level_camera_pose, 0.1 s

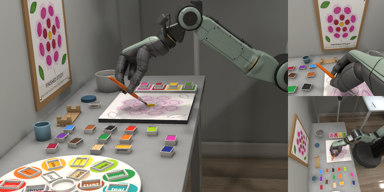R -66 334 1202, -31 83 -46, -82 2 58, 5, tips 20 43 149, 31 68 150, 8 68 150, -14 52 68. Camera 425, -2 29 96, 100 5 0
R484584550469583454418502558005t500500500i500500500m500500500r500500500

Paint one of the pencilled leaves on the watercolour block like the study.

R486584552469583454418501558000t503518494i498488496m499493497
